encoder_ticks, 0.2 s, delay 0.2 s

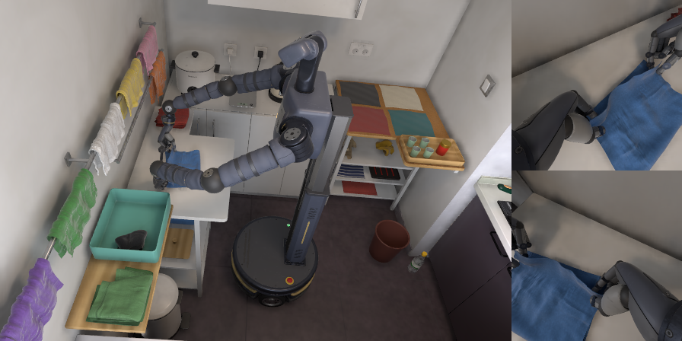R joints 64 16 -85 29 106 -61 4, 617 -147 27, -56 36 -74, 83 21 -52, 0, tips 12 38 124, 17 55 125, 6 44 69, -10 42 60, -21 40 56. L joints 63 18 -90 49 99 -52 27, 581 53 26, -55 -38 -74, -83 19 53, 0, tips 15 -35 126, 16 -55 127, 6 -45 69, -10 -41 61, -21 -40 56. Torso joints 848. Base. Camera 257 1202 1370, -4 -69 -73, -99 -4 9
2771,2233,1084,2375,3256,1358,2090,0,12,38,124,17,55,125,6,44,69,-10,42,60,-21,40,56,2765,2249,1027,2605,3169,1452,2350,0,15,-35,126,16,-55,127,6,-45,69,-10,-41,61,-21,-40,56,848,0,0,2048

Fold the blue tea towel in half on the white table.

2765,2307,1072,2512,3231,1430,2142,14,15,26,124,15,66,125,6,43,74,-10,41,64,-21,40,58,2778,2290,989,2683,3142,1516,2391,13,15,-26,124,15,-67,126,6,-43,74,-10,-41,64,-21,-40,59,848,0,0,2048
